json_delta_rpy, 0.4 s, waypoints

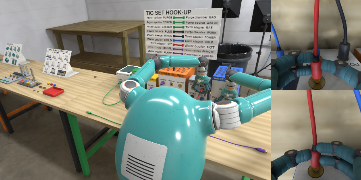R 566 -194 52, 12 0 -99, -1 100 0, 8, tips 0 -15 130, 12 8 130, -12 12 131. L 568 -21 117, 12 -1 -99, 9 100 0, 8, tips 0 15 129, 12 -10 130, -12 -12 131. Base. Camera -658 -302 762, 74 50 -44, 53 -85 -7

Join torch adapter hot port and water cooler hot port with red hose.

{"right": {"position": {"x": 18.3, "y": 0.0, "z": 0.0}, "rotation": {"roll": 0.0, "pitch": -0.1, "yaw": 0.0}, "grip": 0.00, "thumb": {"thumb_x": 0.0, "thumb_y": 17.5, "thumb_z": -11.5}, "index": {"index_x": 0.0, "index_y": -12.9, "index_z": -7.8}, "middle": {"middle_x": 0.0, "middle_y": -16.2, "middle_z": -9.5}}, "left": {"position": {"x": 18.0, "y": 0.1, "z": 0.2}, "rotation": {"roll": 0.0, "pitch": -0.1, "yaw": 0.0}, "grip": 0.00, "thumb": {"thumb_x": 0.0, "thumb_y": -16.9, "thumb_z": -11.0}, "index": {"index_x": 0.0, "index_y": 13.0, "index_z": -8.1}, "middle": {"middle_x": 0.0, "middle_y": 16.1, "middle_z": -9.0}}, "base": {"forward": 0.1, "left": 0.0, "turn_left": 0.0}}
